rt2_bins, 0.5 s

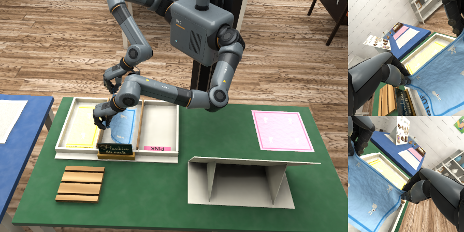R 553 -62 956, 8 -5 -100, 78 -62 9, 0, tips 17 40 124, 24 53 125, 6 51 125, -13 48 121. L 690 67 948, 6 -5 -100, -66 75 -8, 0, tips 14 -39 125, 24 -50 125, 6 -52 126, -13 -47 121. Base. Camera 1044 772 1825, -50 -45 -74, -71 71 4

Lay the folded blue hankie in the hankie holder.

0 139 117 86 137 140 128 255 128 128 128 128 128 128 128 128 128 128 128 128 139 116 88 138 139 128 255 128 128 128 128 128 128 128 128 128 128 128 128 128 128 128
